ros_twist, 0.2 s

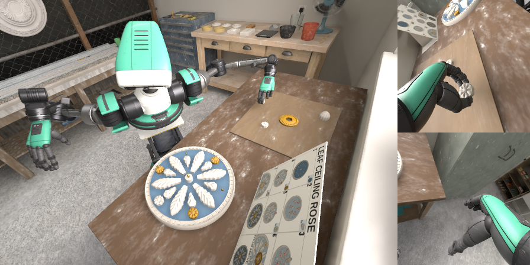R 284 -414 1021, -2 2 -100, 93 -36 -2, 96, tips 15 -12 123, 21 106 124, 4 107 126, -12 107 121, -28 104 102. L 256 587 862, -1 1 -100, -62 79 1, 29, tips 15 -24 124, 24 -67 126, 6 -68 125, -10 -41 57, -22 -41 52. Base. Camera 930 -107 1486, -68 27 -68, 45 89 -10

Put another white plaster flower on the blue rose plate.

right_twist: {linear: {x: 0.000, y: 0.000, z: 0.000}, angular: {x: 0.00, y: 0.00, z: 0.00}}
right_gripper: {position: 0.096}
right_thumb: {thumb_x: 0.000, thumb_y: 0.000, thumb_z: 0.000}
right_index: {index_x: 0.000, index_y: 0.000, index_z: 0.000}
right_middle: {middle_x: 0.000, middle_y: 0.000, middle_z: 0.000}
right_ring: {ring_x: 0.000, ring_y: 0.000, ring_z: 0.000}
right_little: {little_x: 0.000, little_y: 0.000, little_z: 0.000}
left_twist: {linear: {x: 0.100, y: -0.141, z: 0.097}, angular: {x: -0.03, y: 0.02, z: -0.27}}
left_gripper: {position: 0.014}
left_thumb: {thumb_x: 0.000, thumb_y: 0.000, thumb_z: 0.000}
left_index: {index_x: 0.000, index_y: 0.000, index_z: 0.000}
left_middle: {middle_x: 0.000, middle_y: 0.000, middle_z: 0.000}
left_ring: {ring_x: 0.000, ring_y: 0.000, ring_z: 0.000}
left_little: {little_x: -0.002, little_y: -0.005, little_z: -0.005}
cmd_vel: {linear: {x: 0.000, y: 0.000}, angular: {z: 0.00}}
